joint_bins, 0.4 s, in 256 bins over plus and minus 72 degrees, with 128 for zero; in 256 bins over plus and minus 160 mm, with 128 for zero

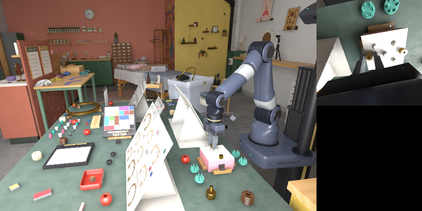R joints -27 27 92 0 61 -165, 436 189 73, 1 0 -100, -20 98 0, 27. Torso joints 411. Base. Camera 736 997 547, -6 -95 -31, -100 7 -3

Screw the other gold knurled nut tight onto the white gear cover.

128 128 128 128 128 126 0 128 128 128 128
